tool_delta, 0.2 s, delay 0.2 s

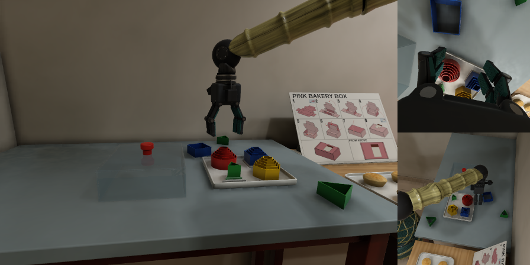R 85 136 660, 1 100 -1, 95 -1 30, 81. Camera 233, 0 21 98, 100 -1 0

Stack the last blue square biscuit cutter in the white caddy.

R562448521500501485500
